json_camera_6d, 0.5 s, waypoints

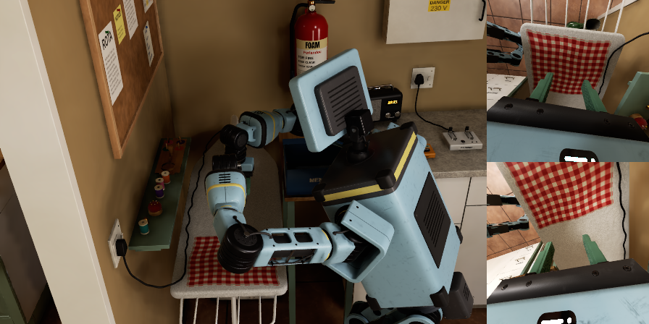R -17 97 1778, 6 85 53, -99 -2 15, 56. L -43 189 1634, 5 85 52, -99 -3 15, 56. Base. Camera 2095, -6 -85 -52
{"right": {"position": [-0.017, 0.097, 1.778], "rotation": [-0.137, 0.530, -0.837, -0.989, -0.021, 0.149], "gripper": 0.056}, "left": {"position": [-0.043, 0.189, 1.634], "rotation": [-0.145, 0.525, -0.838, -0.988, -0.031, 0.152], "gripper": 0.056}, "base": [0.000, 0.000, 0.000]}

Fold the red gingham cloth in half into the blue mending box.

{"right": {"position": [-0.017, 0.096, 1.779], "rotation": [-0.138, 0.529, -0.838, -0.989, -0.022, 0.149], "gripper": 0.056}, "left": {"position": [-0.043, 0.187, 1.635], "rotation": [-0.146, 0.524, -0.839, -0.988, -0.031, 0.152], "gripper": 0.056}, "base": [0.001, 0.003, 0.100]}
